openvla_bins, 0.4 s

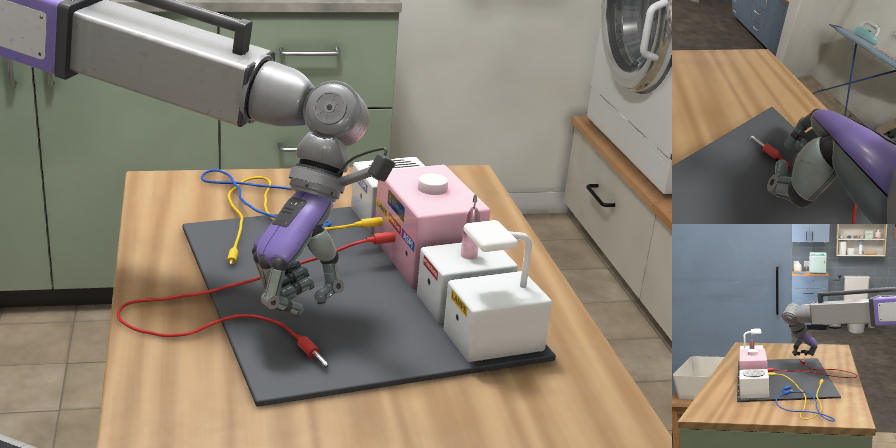R -29 101 1207, 24 92 31, -78 37 -50, 6, tips 18 30 104, 18 65 105, 6 36 87, -8 31 78, -18 32 71. Base. Camera 675, 4 -90 -44

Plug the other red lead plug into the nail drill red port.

124 141 123 122 141 141 16 128 128 128 128 128 128 128 128 128 128 128 128 128 128 128 128 128 128
